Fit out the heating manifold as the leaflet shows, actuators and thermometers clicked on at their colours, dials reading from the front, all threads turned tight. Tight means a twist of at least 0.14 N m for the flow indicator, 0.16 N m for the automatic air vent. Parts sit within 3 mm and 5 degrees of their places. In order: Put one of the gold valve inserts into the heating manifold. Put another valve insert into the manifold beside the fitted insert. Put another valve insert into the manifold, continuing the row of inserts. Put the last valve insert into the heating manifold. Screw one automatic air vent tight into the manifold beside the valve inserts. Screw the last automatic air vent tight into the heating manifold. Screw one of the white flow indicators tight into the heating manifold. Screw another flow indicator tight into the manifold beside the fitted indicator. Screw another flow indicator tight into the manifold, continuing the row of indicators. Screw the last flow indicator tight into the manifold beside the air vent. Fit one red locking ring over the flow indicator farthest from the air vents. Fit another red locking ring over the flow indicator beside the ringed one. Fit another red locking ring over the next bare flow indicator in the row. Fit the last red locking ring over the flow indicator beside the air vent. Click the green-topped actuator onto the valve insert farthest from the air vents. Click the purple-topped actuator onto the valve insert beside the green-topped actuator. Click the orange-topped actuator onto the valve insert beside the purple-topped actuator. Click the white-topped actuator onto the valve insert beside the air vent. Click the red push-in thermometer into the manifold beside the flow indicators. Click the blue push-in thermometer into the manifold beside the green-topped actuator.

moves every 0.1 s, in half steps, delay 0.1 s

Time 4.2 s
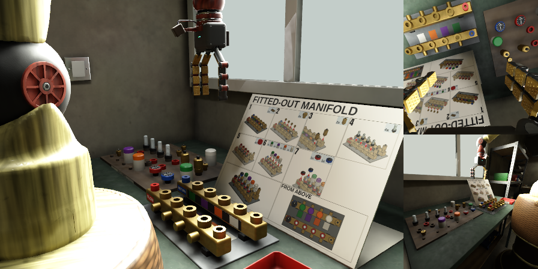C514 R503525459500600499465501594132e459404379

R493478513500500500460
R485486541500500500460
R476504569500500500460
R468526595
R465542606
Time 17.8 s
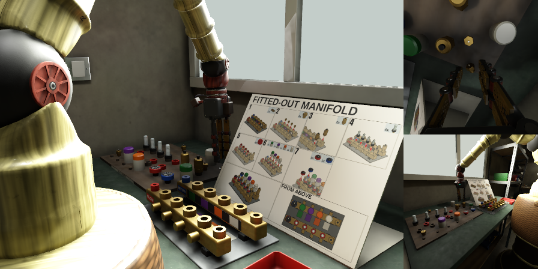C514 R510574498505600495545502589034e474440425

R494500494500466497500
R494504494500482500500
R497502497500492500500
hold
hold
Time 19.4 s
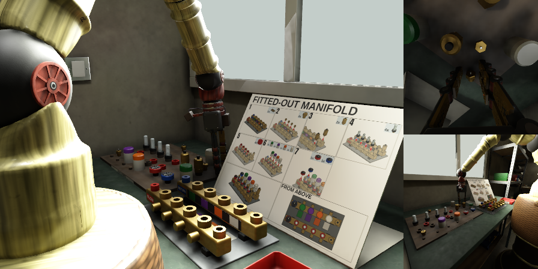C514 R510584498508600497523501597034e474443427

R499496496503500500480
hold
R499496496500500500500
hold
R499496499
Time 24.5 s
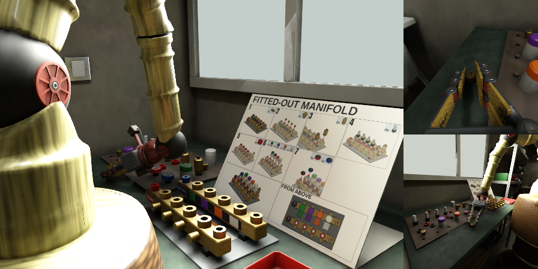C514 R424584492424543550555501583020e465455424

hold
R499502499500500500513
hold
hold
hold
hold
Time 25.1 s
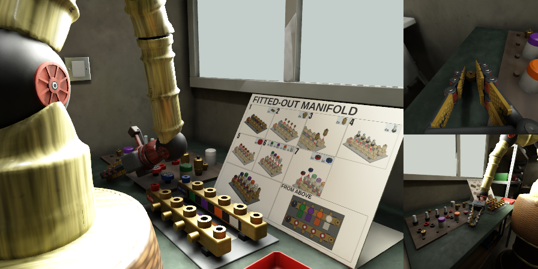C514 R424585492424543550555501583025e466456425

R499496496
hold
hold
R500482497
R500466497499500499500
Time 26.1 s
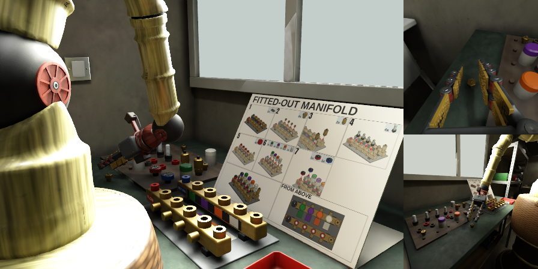C514 R424576492428550547555501583033e462444419

R492468500467498451500
R494470500467498451500
R496472501470500453500
R497482503473500456500
R496488501474498460500
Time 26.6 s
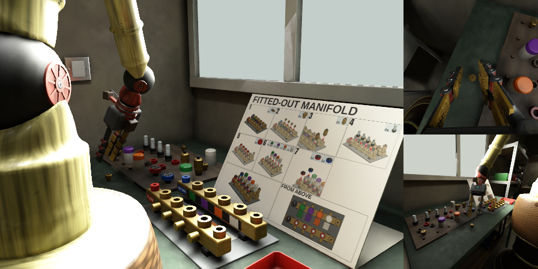C514 R423569492455585528555502584033e447424412

R494496500476498462500
R496502499474498460500
R496506499472500458500
R497510500476500462500
R500514500487500476500
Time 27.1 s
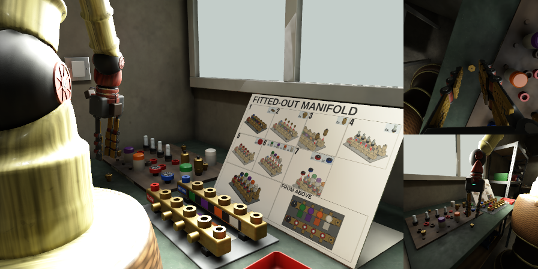C514 R422568493488599505554502584033e435422418

R503516494494498489500
R504516493
R503514494
R499514496
R497514497
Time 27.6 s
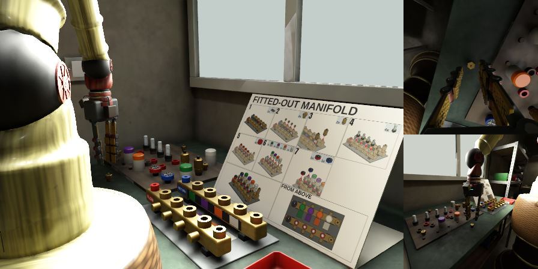C514 R422573493500600499554501584033e431426422

R499516499
R500512497
R500504497
hold
hold
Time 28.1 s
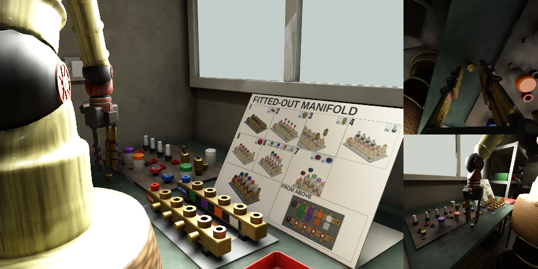C514 R422577493500600499554501584033e431428424

R500504497
R501514499
R501524499
R499524499
R499520496
R499510496
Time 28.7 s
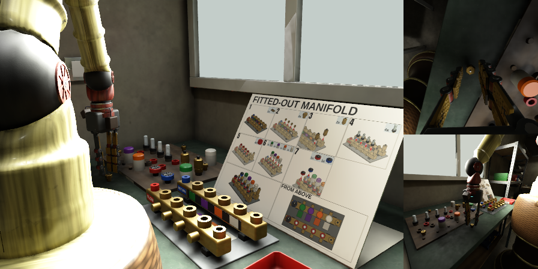C514 R423582493500600499554501584033e431431427

hold
R500498497
R499498499500500500482
hold
hold
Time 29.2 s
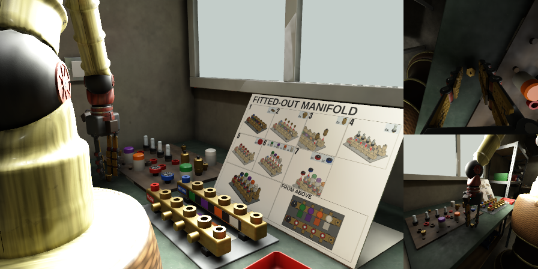C514 R422583493500600499554501584033e431432428

hold
hold
hold
hold
hold
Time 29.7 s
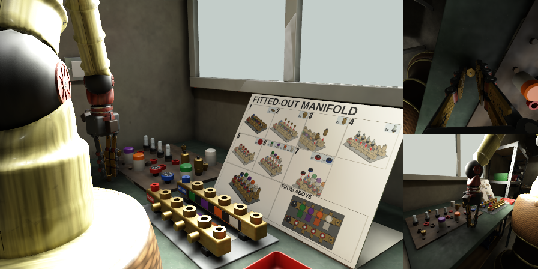C514 R422584493500600499554501584021e430432428

hold
hold
R503484494
R508472489
R527458476501498501500
R547452462500496500500
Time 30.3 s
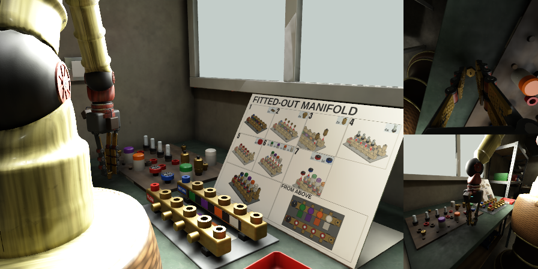C514 R424580492500600499554501584020e431430426

R571452446500492500500
R586456433499490499500
R595462428499490499500
R596464426499490499500
R597470425499490499500
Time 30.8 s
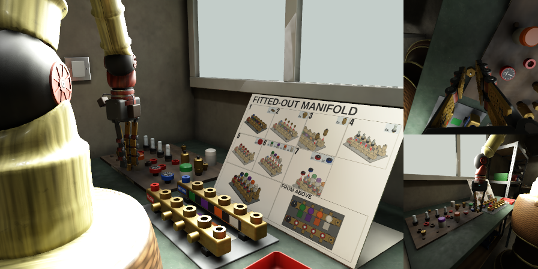C514 R445569477499600500547501588020e442418413

R597472425497490497500
R597474425497488497500
R599474423500488497500
R599478423500490497500
R597482425497490497500
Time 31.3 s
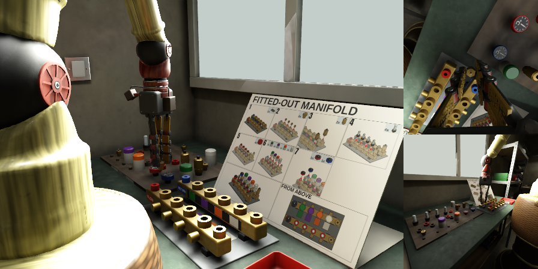C514 R471563457499600500538500592020e453410398

R588490432497490497500
R575500442497492497500e535496487
R555510456497494497500e531502500
R540516469499496499500
R521518482
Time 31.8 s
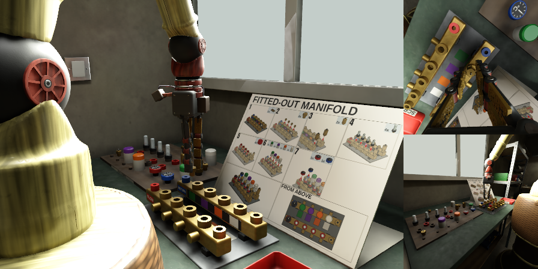C514 R490563442499600499532502595020e462407390

R508514492
hold
R499500499
hold
hold
hold
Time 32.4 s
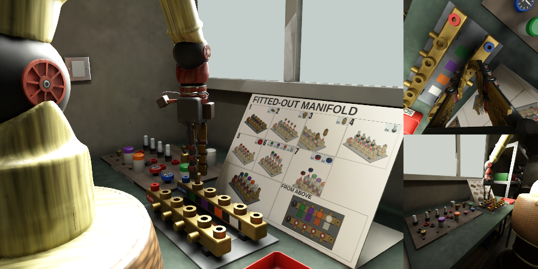C514 R492566441500600499531502595020e465409391

hold
hold
R499498499
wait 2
R500496497
hold
R500498500
R500500506
R500502508
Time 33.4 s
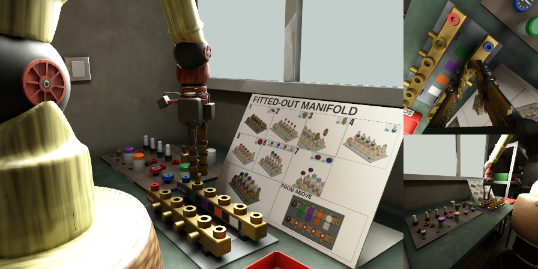C514 R493567442500600499531502595020e465409392

R499502504501500499500
R499502499
R499504496
R500506497
R500512497
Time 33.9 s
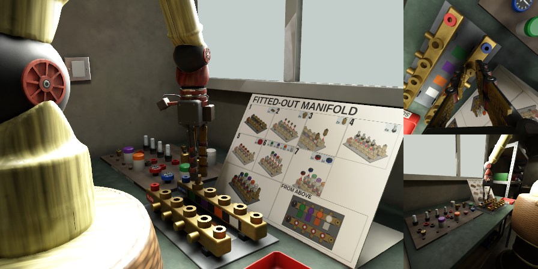C514 R493568443500600499531501595020e465410393

R499512499
R499508499
R500504497
hold
hold
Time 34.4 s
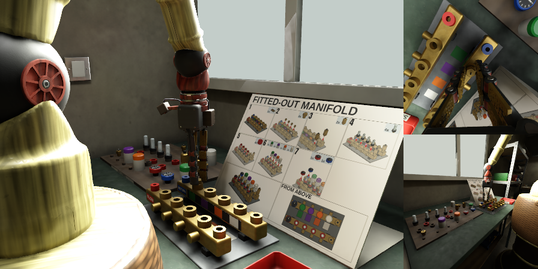C514 R493570443500600499531501595020e466412395

R500502497500500500511
hold
hold
hold
hold
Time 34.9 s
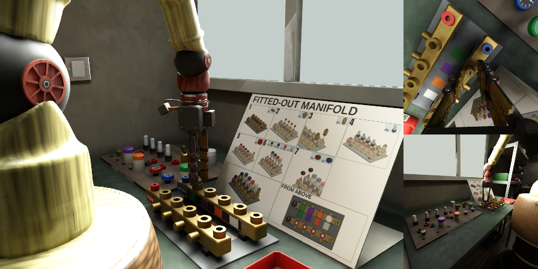C514 R493571443500600499531501595030e467412396

hold
hold
hold
R499486499
R499470501500498500503
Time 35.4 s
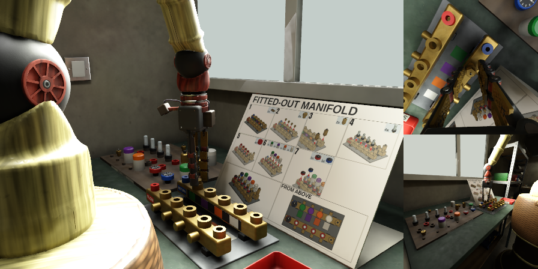C514 R493571443500600499531501595031e467412396

R501448518500492500500
R501438538500484500500
R506442574500470500500
R509458602500456500500
R512476619501448501500
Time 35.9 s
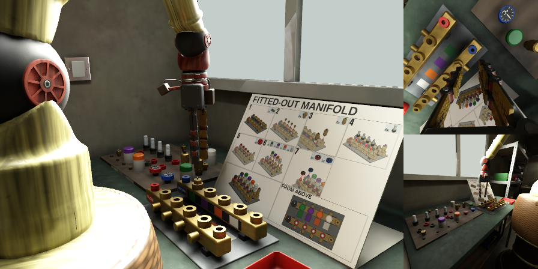C514 R494558454500600499515501599034e463409393

R512490622501446501500
R510498620501446501500
R509504619501444501500
R509514616503446500500
R510528609503450500500
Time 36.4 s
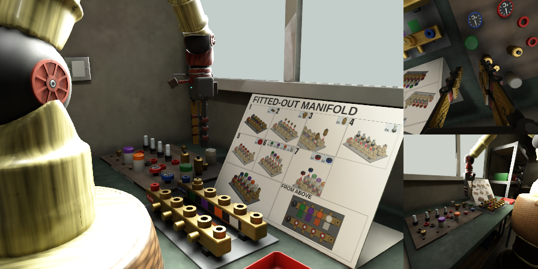C514 R497558487499600498466502594034e467419411

R507542586503462500500
R506550562503474500500
R503552531504486499500
R501546510
R500532497
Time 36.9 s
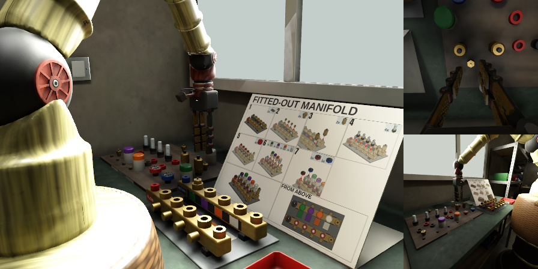C514 R499571505500600498442501582034e470435427

R499518496
hold
hold
hold
R500498497
hold
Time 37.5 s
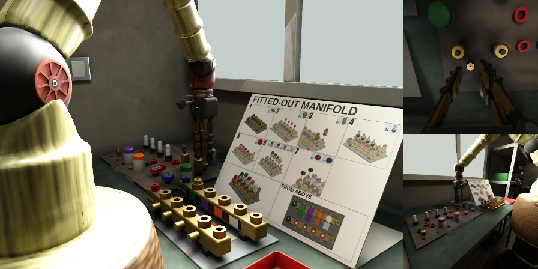C514 R499575505500600499443501582034e470437429

R499506496
R499514496
R499522496
R499524499
R499518496
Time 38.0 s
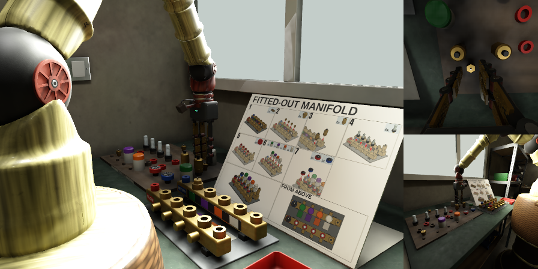C514 R499578505500600499443501582034e471439430

R499510496
R500502497
hold
R499496499
R497496497500500500481
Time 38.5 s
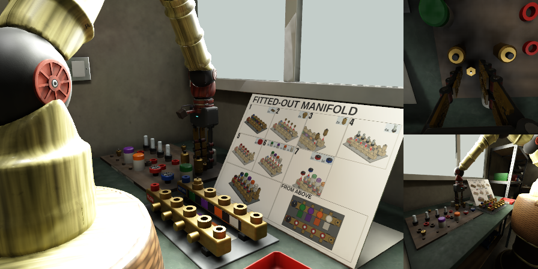C514 R499581505500600499443501582034e471441431

hold
hold
hold
hold
hold
hold
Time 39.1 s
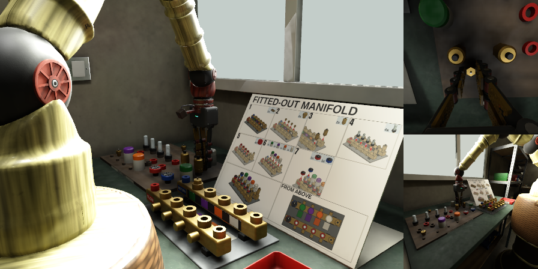C514 R498581505500600499443501582021e471441431

hold
R500496497500500500495
hold
hold
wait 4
R499482499
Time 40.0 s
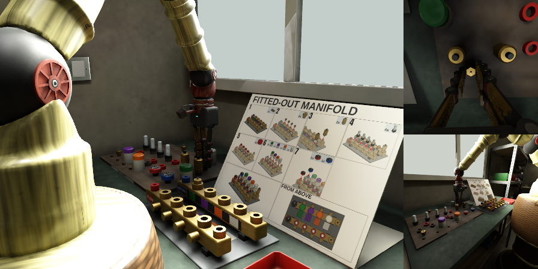C514 R499581505500600499443501582020e471441431

R499466499
R499438499
R497416492
R494406477
R493414453
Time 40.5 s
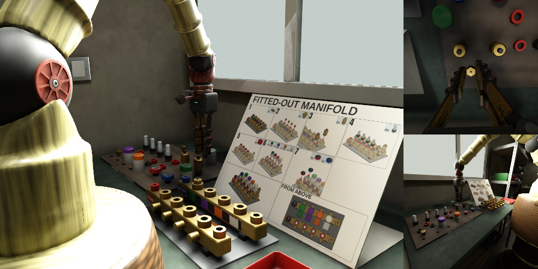C514 R499571505500600500443500582020e470435427

R490434419500502500500
R488454390
R488474373499502501500
R493486368
R498498366497502500500
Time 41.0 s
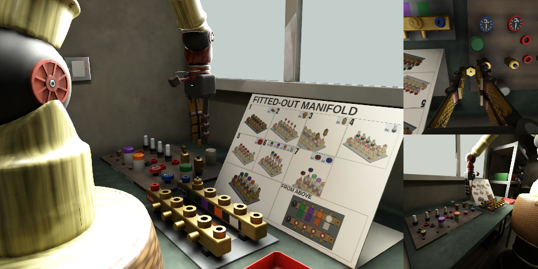C514 R496555479500600501444499583020e466417408

R503504367497502500500
R505510367497502500500
R511512370497502500500
R515518383
R515524400497502500500
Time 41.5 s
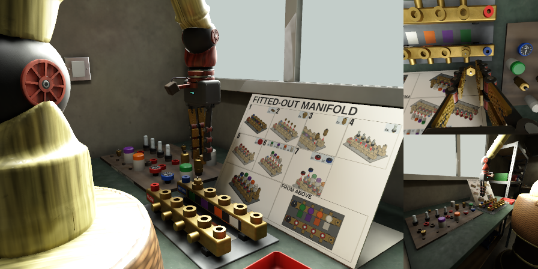C514 R497557449500600500445500584020e464408389

R513528425
R510530448
R506524472
R501518487
hold
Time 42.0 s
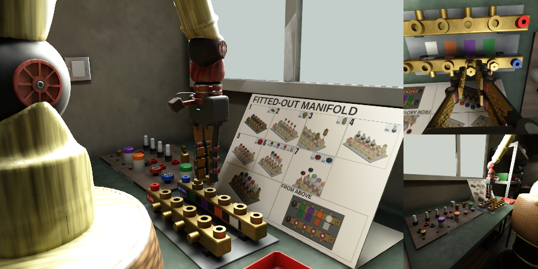C514 R500565431499600499446500584020e467408384

R499500496
R499496496501500499500
hold
hold
R500500500
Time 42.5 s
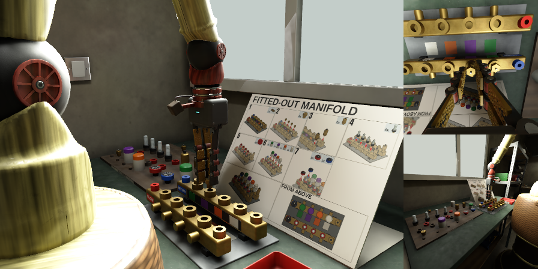C514 R500566431500600499446501584020e467408385

R500504500
R500508497
R500508497
R500510497
R497510497
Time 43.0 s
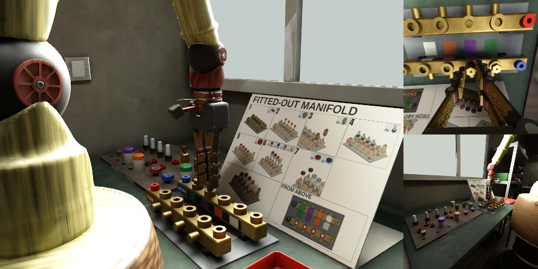C514 R501569431500600499446501584020e469410386

R497510497
R499508499
hold
hold
R500500497500500500511
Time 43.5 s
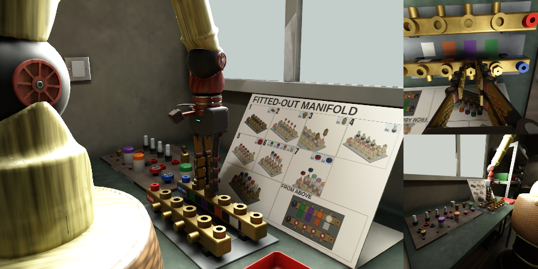C514 R500571431500600499446501584020e470411388

hold
hold
hold
hold
hold
hold
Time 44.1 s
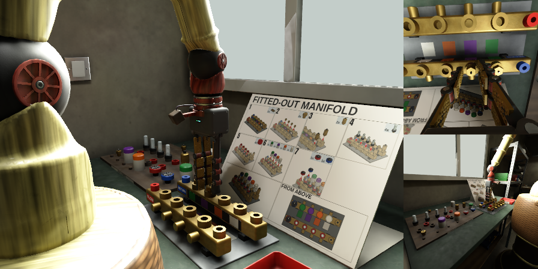C514 R501571431500600499446501584031e470411389

hold
R497482497
R499464501501500499503
R496444521501498499500
R490434547500494500500
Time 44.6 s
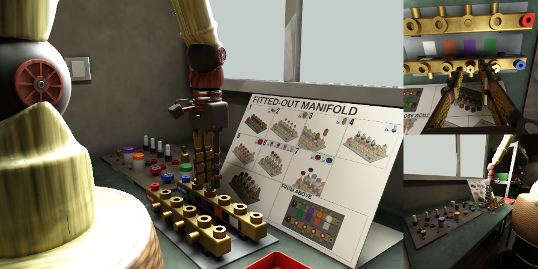C514 R501567432500600500446501584031e468409386

R483444585501490499500
R479462615503484497500
R476484629503482497500
R478494630503480497500
R478502627506480497500
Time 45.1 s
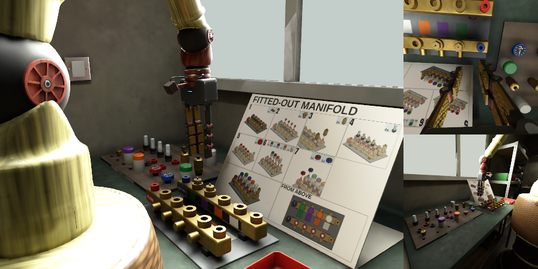C514 R496557455503600501437501578034e463409392

R478506627506480497500
R475508627506480497500
R476508629507480499500
R476508629508482497500
R476508629508482497500
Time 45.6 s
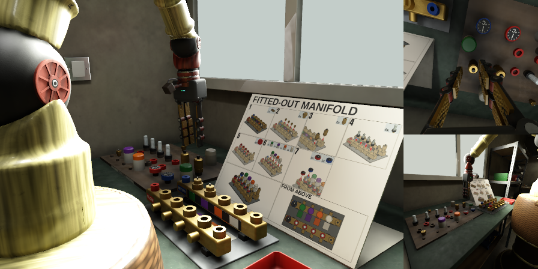C514 R490560493505600504423501564034e462420412

R478506630507480499500
R479508629506480497500
R479508629506480497500
R478510627506480500500
R479512629506480500500
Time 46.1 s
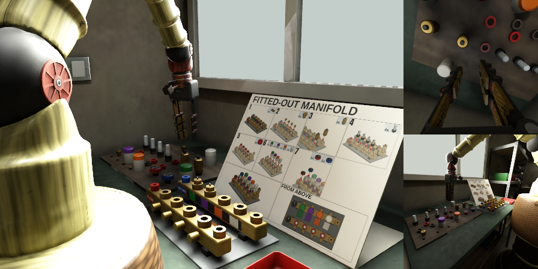C514 R484562528506599508413501550034e460436431

R480516627503482500500
R480522613503484500500
R485526598503486500500
R487528572504488501500
R490530550
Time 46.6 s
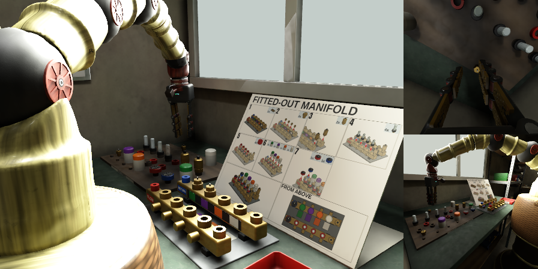C514 R479568558504600509407500536034e459465450

R496526524504496499500
R499518507
R500506497503500500500
hold
R501498496
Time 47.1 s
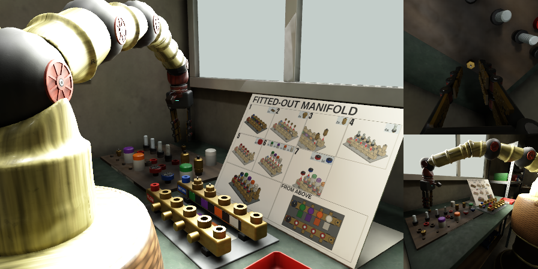C514 R478574564504599511406500534034e458478455

hold
R499498496
R497504494
R497512494
R499522493
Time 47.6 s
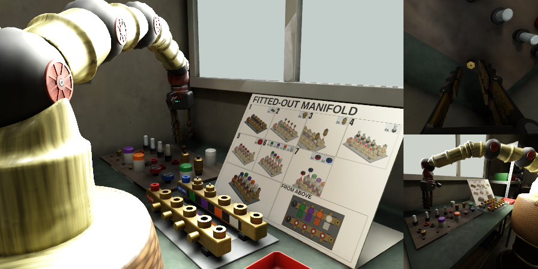C514 R478575564504599511406500534034e459479455

R499524493
R499520493
R499510496
R499502496
hold
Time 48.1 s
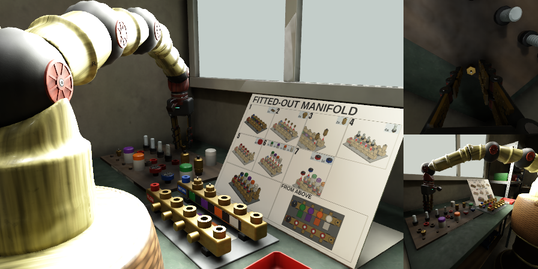C514 R478581564504599511406500534034e459482455

hold
R499494496500500500481
hold
hold
hold
